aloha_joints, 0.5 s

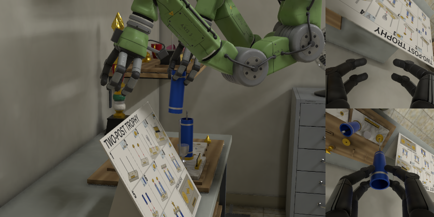R joints -54 -3 61 74 111 146 51, 401 179 1078, 34 19 -92, -49 87 0, 20, tips 19 -18 146, 18 18 146, -18 19 146, -18 -19 145. L joints 33 -1 59 76 125 143 31, 506 470 1085, 35 19 -92, -50 87 -1, 54, tips 18 35 134, 18 -35 134, -18 -34 134, -18 35 134. Torso joints 768. Base. Camera 157 1587 1270, 20 -96 -19, -98 -20 0
[0.584, -0.013, 1.031, 1.327, 2.190, 2.502, 0.538, 0.43, 0.018, 0.035, 0.134, 0.018, -0.035, 0.134, -0.018, -0.034, 0.134, -0.018, 0.035, 0.134, -0.948, -0.045, 1.066, 1.300, 1.945, 2.547, 0.891, 0.16, 0.019, -0.018, 0.146, 0.018, 0.018, 0.146, -0.018, 0.019, 0.146, -0.018, -0.019, 0.145, 0.768, 0.000, 0.000, 0.000]

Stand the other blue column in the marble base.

[0.584, -0.014, 1.029, 1.330, 2.191, 2.499, 0.540, 0.43, 0.018, 0.035, 0.134, 0.018, -0.035, 0.134, -0.018, -0.034, 0.133, -0.018, 0.034, 0.134, -0.956, -0.064, 1.067, 1.309, 1.945, 2.547, 0.892, 0.04, 0.019, -0.007, 0.141, 0.018, 0.002, 0.139, -0.018, 0.002, 0.139, -0.018, -0.002, 0.139, 0.768, 0.000, 0.000, 0.000]
